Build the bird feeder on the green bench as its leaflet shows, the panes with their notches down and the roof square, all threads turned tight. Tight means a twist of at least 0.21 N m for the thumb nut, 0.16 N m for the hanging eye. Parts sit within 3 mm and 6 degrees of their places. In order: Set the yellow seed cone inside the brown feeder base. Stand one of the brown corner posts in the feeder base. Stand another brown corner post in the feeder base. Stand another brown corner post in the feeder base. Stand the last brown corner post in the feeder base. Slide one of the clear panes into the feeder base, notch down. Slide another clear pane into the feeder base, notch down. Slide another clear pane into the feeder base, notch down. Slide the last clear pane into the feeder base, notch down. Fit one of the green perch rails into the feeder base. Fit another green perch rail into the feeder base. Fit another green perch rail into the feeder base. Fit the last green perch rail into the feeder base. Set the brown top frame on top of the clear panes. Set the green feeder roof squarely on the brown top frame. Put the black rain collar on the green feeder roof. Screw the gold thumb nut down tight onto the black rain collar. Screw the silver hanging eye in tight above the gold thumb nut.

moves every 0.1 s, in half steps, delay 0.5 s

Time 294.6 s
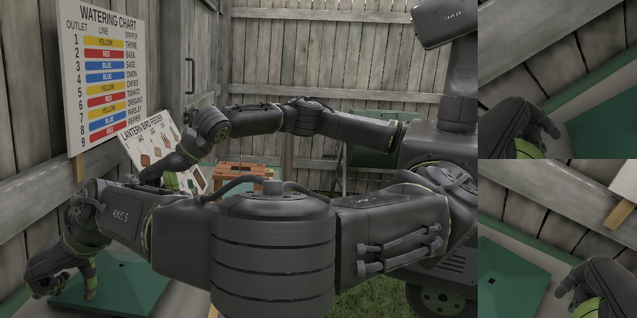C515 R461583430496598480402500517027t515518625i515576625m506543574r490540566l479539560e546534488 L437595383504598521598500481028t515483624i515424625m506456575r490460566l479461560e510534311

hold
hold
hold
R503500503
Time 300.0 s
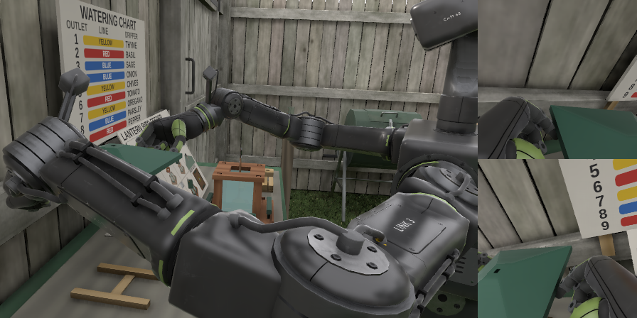C515 R461549427483556419402500521028t515517624i515576625m506543574r490540566l479539560e554548504 L438549386516556581598500481027t515482624i514424625m506456574r490460566l479461560e519538302

R548496561502498501500 L548498561502500501500
R547500563 L547500563502498501500t502501500
R544502566502496501500i500500501 L548502564
R543502567 L547500565500498500500
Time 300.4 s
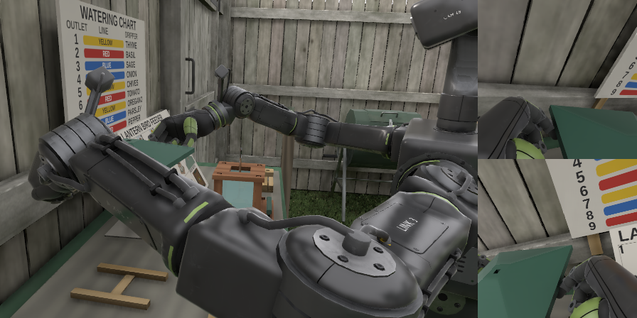C515 R469548435480557421403499524028t515517624i515576625m506543574r490540566l479539560e562547515 L446549395516555582598500481027t514483624i515424625m506456575r490460566l479461560e520539301

R542504569500496500500 L546502567500496500500
R540502567500496500500i501499500 L546502567500496500500
R540504567500494500500 L544502566500496500500e474474531
R540504567 L543502564
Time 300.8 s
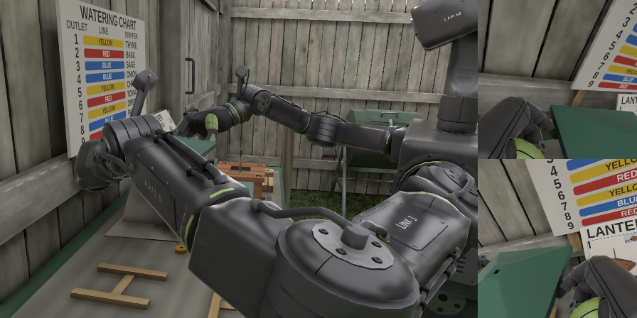C515 R478548447479558421403498524028t515517624i515576625m506543574r490540566l479539560e570549522 L455549406515554583598501481028t515483624i515424625m506456575r490460566l479461560e519537302

R540504567502496501500 L544502566500496500500
R540504567503496500500e553502521 L546504567
R540504567501496498500 L544504566500496500500t501500500
R539502566500496500500i501500499 L543504564
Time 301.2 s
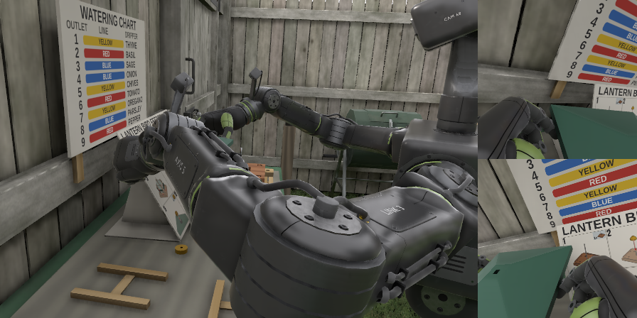C515 R486549461481558420402498522028t515517624i515577626m506543574r490540566l479539560e582552530 L464550421513554583599502483028t515483624i515424625m506456575r490460566l479461560e514534307

R539504566500494500500 L544502566500496500500e465482567
R539504566 L545502564500496500500t501499501i499501500e468480570
R540502567500496500500 L545502564500496500500e470482574
R540504565500496500500 L543504564500496500500e471488578
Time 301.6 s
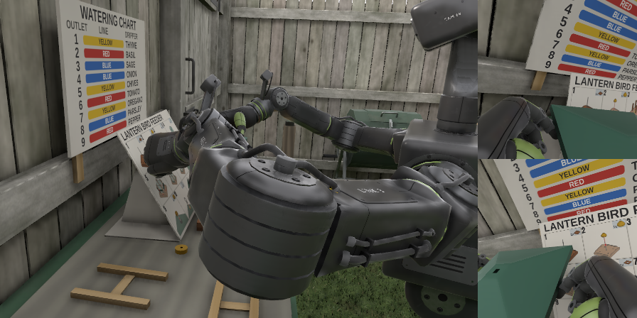C515 R495551478483558420402498519028t515517624i515576626m506543574r490540566l479539560e596554535 L475551436511554583599502486028t515483624i515424625m506456575r490460566l479461560e506529318

R538504563500496500500i500500501 L543504564500496500500t502499500e476486582
R540504565502496501500 L544504563500496500500i501500500e481486585
R537504562502496501500 L541504560500496500500e486488585
R532512553501496498500i500499500 L534512552t502500500e490496575
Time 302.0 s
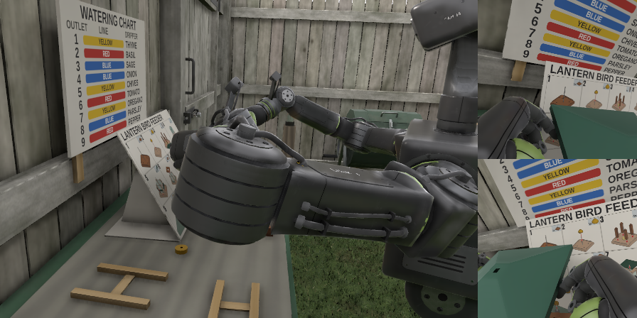C515 R502551490485558420401498516027t515517624i515576625m506543574r490540566l479539560e603555537 L483552449509554583599502488028t515483624i515424625m506456575r490460566l479461560e500526329

R526518540501496498500 L529518540500498500500
R515512520 L516512521
L505504504
hold
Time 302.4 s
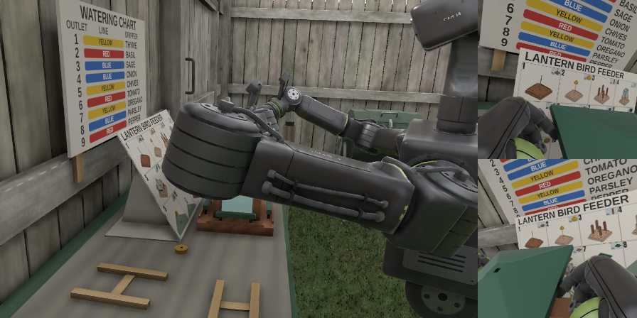C515 R512553507487558419401497514028t515517624i515577626m506543574r490540566l479539560e613556538 L493554465506554584600502491027t515482625i515424625m506457574r490460566l479461560e494522351

Lt503501499
hold
hold
hold
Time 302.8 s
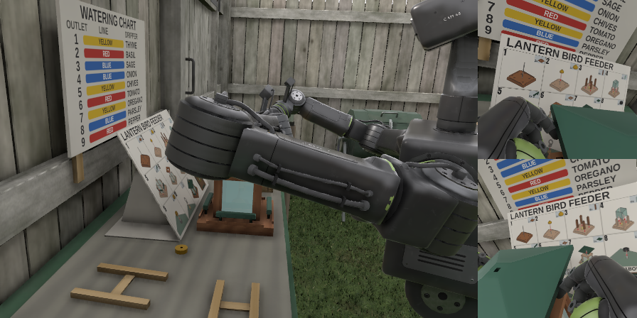C515 R516556515489558419401498512028t515517624i515576626m506543574r490540566l479539560e616557538 L498557472505554584600502492027t515482625i515424625m506457574r490460566l479461560e493523359

Lt501500500
R501498496i501499500 Li499500500
R500502494500498500500 L502502494500496500500
R497508495502494501500 L505506494500494500500t501500501e495514506
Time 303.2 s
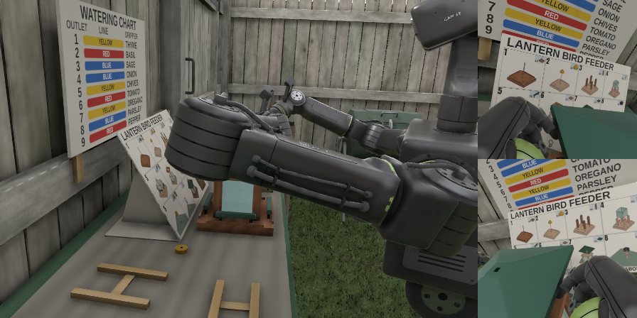C515 R516556515489558419401498512028t515517624i515576626m506543574r490540566l479539560e616557538 L498557472505554584600502492028t516483624i515424625m506457574r490460566l479461560e493523359

R495510496502494501500 L505510494500494500500e494524510
R494510498500494503500 L504512495502494501500e494524510
L504508495e496516507
Le499508504
R501496496 Lt501499500
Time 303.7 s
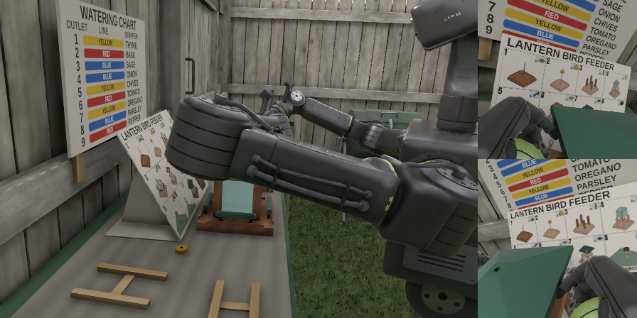C515 R516556514490558419401498511028t515517624i515576625m506543574r490540566l479539560e615557538 L498557472505554584600502493028t516483624i515424625m506457574r490460566l479461560e493523359

Ri501500499
hold
hold
hold
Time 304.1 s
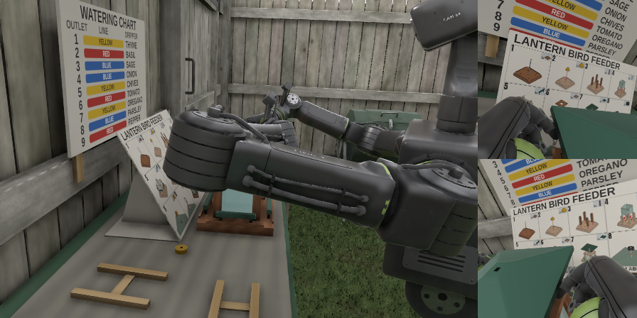C515 R515559515492558419400497507028t515517624i515576625m506543574r490540566l479539560e613558538 L499560471501554584600503497028t515483625i515424625m506457574r490460566l479461560e492528361

Ri500500501
hold
R503498497500498500500 L503498497499498502500e499504507
R503502497499498502500 Le498514509
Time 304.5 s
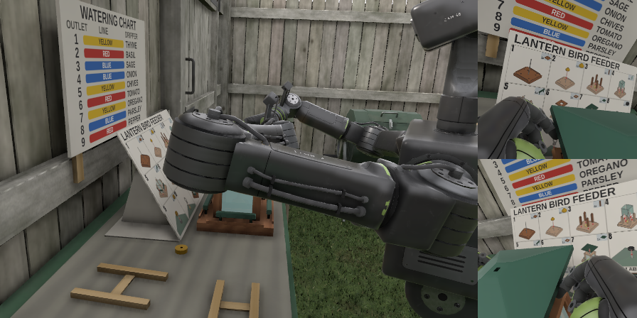C515 R515559514492558419400497508028t515517624i516576624m506543574r490540566l479539560e613558538 L499560471501554584600503497028t515483625i515424625m506457574r490460566l479461560e492528361

R501506496 L503504500
R501506496 L501508498e494524500
R501502496
Lt502499499
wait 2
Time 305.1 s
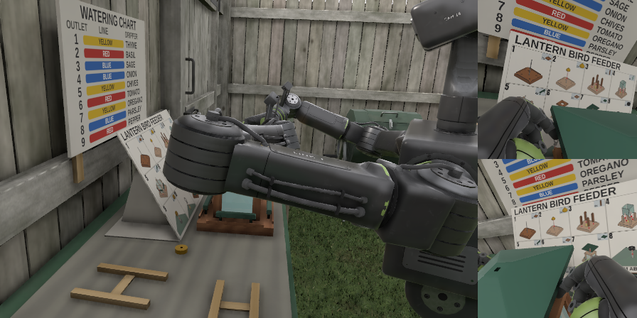C515 R515560514492557418400496507028t515517624i515576625m506543574r490540566l479539560e613559538 L499560471500554584600503498028t515483625i515424625m506457574r490460566l479461560e492530362

R501516498 L501516498t502500500e496522502
R501534498 L500534497e495546503
R500542497 L500542497t502501501e495552503
R501540496 L500542497e498552506
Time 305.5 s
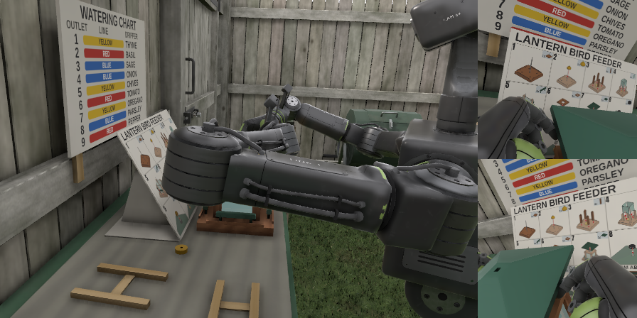C515 R515560514492557418400496507028t515517624i515576625m506543574r490540566l479539560e614559538 L499561471500554584600503498027t515482624i515424625m506457574r490460566l479461560e491532362

R501532496502500501500 L501536498499500502500e497548503
R503528497 L503530497e502540501
R503522497 L503522497e500526500
R501512496 L501512498e500510503
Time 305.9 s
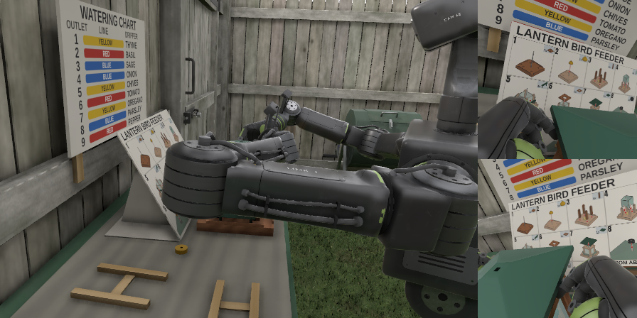C515 R515567515492557418400496507028t515517624i515576625m506543574r490540566l479539560e615561538 L499567471500554584600503498027t515482624i515424625m506457574r490460566l479461560e490540362

R501512496i500499500 L500512497
hold
hold
L501498498t500499500
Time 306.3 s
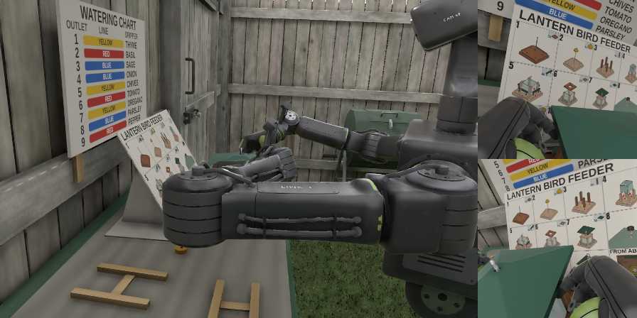C515 R515573515492558419400496507028t515517624i515576625m506543574r490540566l479539560e616563537 L499574471500555584600504497028t515483624i515424625m506457574r490460566l479461560e490548362

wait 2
R500496494 L501498496
L500498494
R500496494
Ri500501500 Lt499500500
R501498496
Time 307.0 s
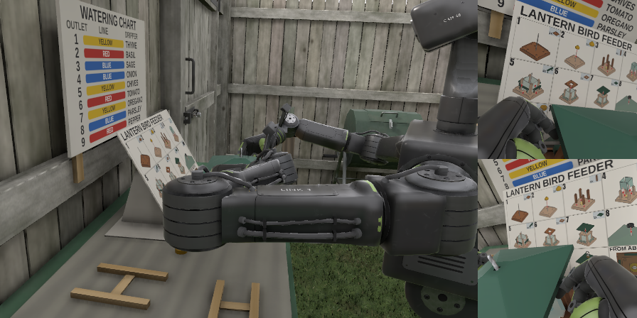C515 R515575514492558419400496507027t515517624i515576625m506543574r490540566l479539560e616565537 L499575471500555584600504498028t516483625i515424625m506457574r490460566l479461560e490549362

hold
R503498503 L501498493
R503498515 L500498484
R503490521 L499498476
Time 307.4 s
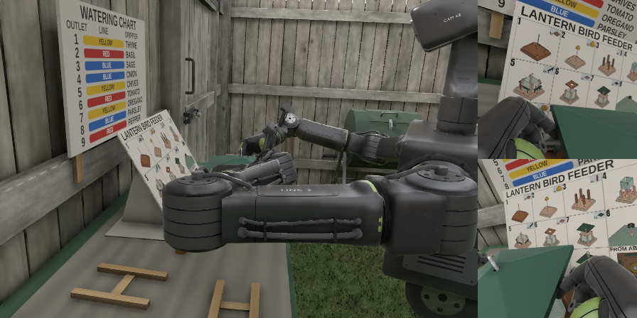C515 R515575514492558419400496507028t515517624i515576625m506543574r490540566l479539560e616565537 L499575471500555584600504498027t515482624i515424625m506457574r490460566l479461560e490549362

R501470517 L499494473
R501452508 L499482476
R502446501 L500462487e499472489
R501456498 L501450496
R501476498 L501452498
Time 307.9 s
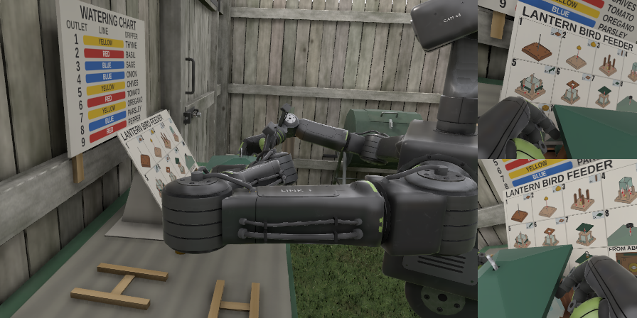C515 R515575516492558419400496507028t515517624i515577625m506543574r490540566l479539560e615564537 L499575469500555584600504498027t515482624i515424625m506457574r490460566l479461560e490549359

L501466498
L500482497
hold
hold
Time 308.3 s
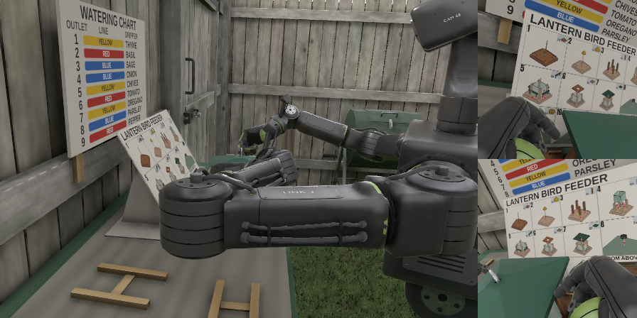C515 R515566518492558419400496507028t515517624i515577625m506543574r490540566l479539560e614561538 L498570465500555584600504498027t515482624i515424625m506457574r490460566l479461560e491544356

hold
R501500517511500499500 L487500484493506502500
R500504537521500497500 L473502470482512506500
R499504548528498498500 L462500458475516508500e510470441
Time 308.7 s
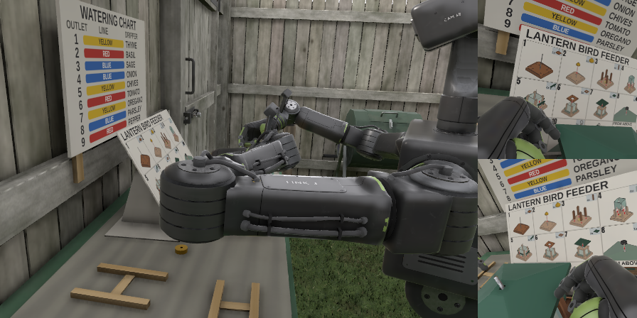C515 R515564519492558419400496507028t515517624i515577625m506543574r490540566l479539560e613561538 L498565466500555584600504498027t515482624i515424625m506457574r490460566l479461560e491542356

R498506556533498499500 L459502455472518508500e513466441
R500508562537498497500 L456502453471520510500e517468446
R500512562537498497500 L458504454468520510500e516472453
R500508562537498497500 L456502453468520510500e516472462
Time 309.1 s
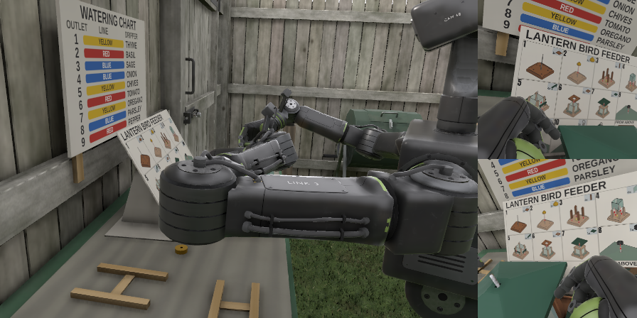C515 R515565522492562422400496507028t515517624i515577625m506543574r490540566l479539560e613560538 L496565464501558581600505495027t515482624i515424625m506457574r490460566l479461560e491542354

R500510560537500497500 L458504454470520511500
R498508558535500498500 L458504454470520511500
R498510561535498498500 L458506454468520510500
R498510561537498497500 L456506456470520511500
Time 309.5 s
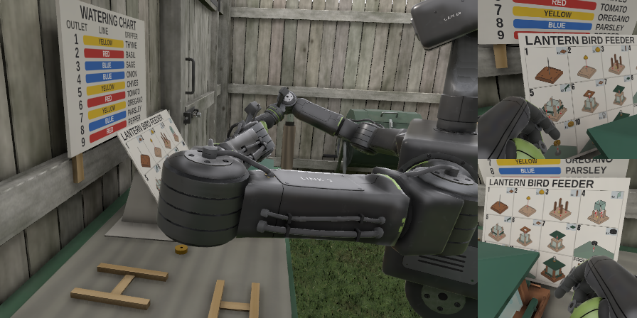C515 R515568537495581442400497504028t515517624i515577625m506543574r490540566l479539560e607555538 L486567453507577564597510477027t515482624i515424625m506457574r490460566l479461560e494534340

R500512560537498497500 L456506456470520511500
R500512560537500497500 L458506454468518510500
R499510557534500497500e488484498 L459506455468520510500e503486500
R500508547528498498500 L459506455470520511500e503484503
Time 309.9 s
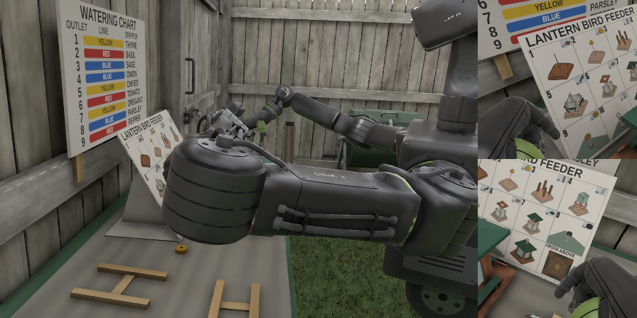C515 R514571552497593465400498502028t515517624i515577625m506543574r490540566l479539560e603551537 L476569442509590543592510461027t515482624i515424625m506457574r490460566l479461560e497530334

R500506534521498500500 L461506457470520511500
R501502517513500500500 L468506463475516508500
L476504472482512506500
L487502484491506505500
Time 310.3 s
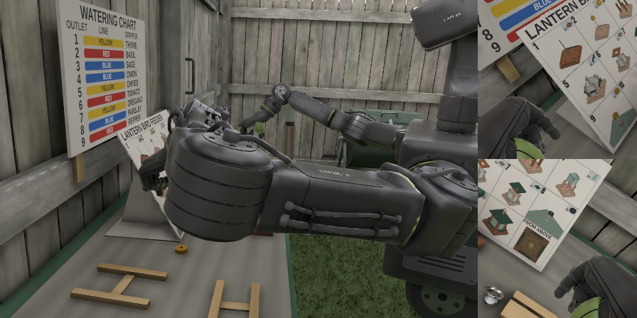C515 R514575565500599487400500501028t515517624i515577625m506543574r490540566l479539560e601549537 L468571433507597523585506448027t515482624i515424625m506457574r490460566l479461560e498529332

hold
hold
hold
Rt500499500i500501500
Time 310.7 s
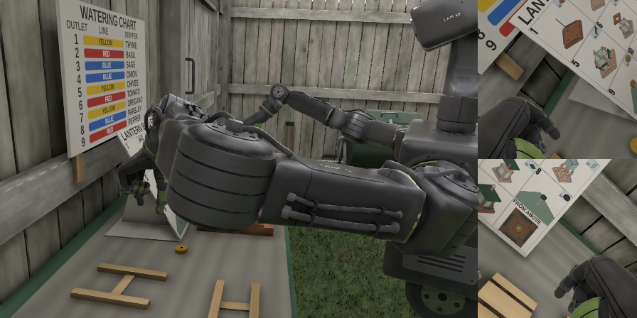C515 R514576572501600500400501500028t515517624i515577625m506543574r490540566l479539560e600548537 L459573425502600503577500436027t515482624i515424625m506457574r490460566l479461560e499526332

Rt500493501i500508501
Rt500484501i500517501
Rt500476499i500524498
Ri500517498
Rt500486498i500511498
hold
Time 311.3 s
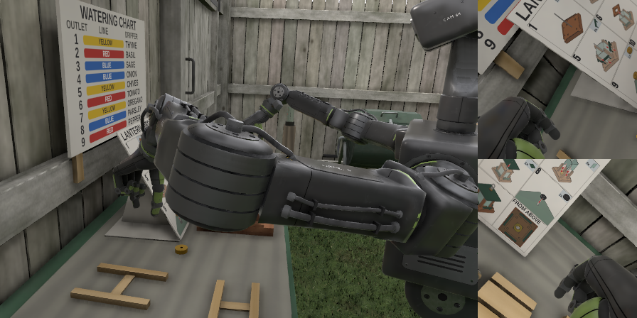C515 R514576572501600500400501500029t515517624i515577626m506543574r490540566l479539560e600548537 L458573423500600500576500435027t515482624i515424625m506457574r490460566l479461560e499526333

hold
hold
B501497503
B504487511
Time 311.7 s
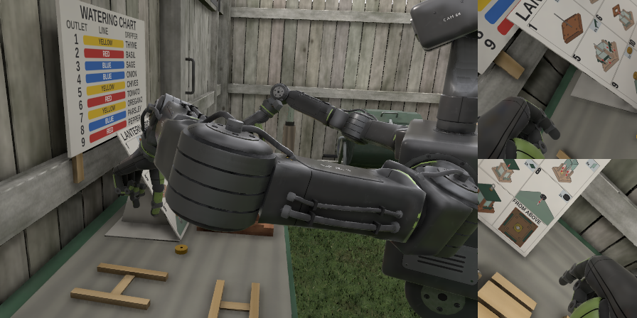C515 R514576572501600500400501500063t515494624i515601625m506543574r490540566l479539560e600548537 L458573423500600500576500435027t515482624i515424625m506457574r490460566l479461560e499526333

B508473522
B512461532
B515453539
B517448543
